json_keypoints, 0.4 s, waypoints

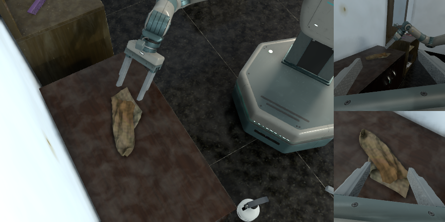R 668 -507 622, 64 -4 -77, -6 -100 0, 85. L 630 176 807, 4 -100 -7, -98 -5 21, 128. Camera 1133 -57 1664, -40 -25 -88, -55 83 1
{"right": {"points": [591.9, -502.1, 714.2, 671.4, -454.6, 621.7, 664.9, -559.0, 621.6]}, "left": {"points": [625.1, 295.1, 815.8, 557.4, 171.7, 822.9, 701.9, 179.4, 791.6]}}

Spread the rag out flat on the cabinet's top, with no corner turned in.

{"right": {"points": [595.9, -504.2, 686.5, 676.2, -457.3, 594.3, 669.1, -561.7, 594.4]}, "left": {"points": [625.1, 295.2, 815.7, 557.4, 171.7, 822.9, 701.8, 179.3, 791.6]}}
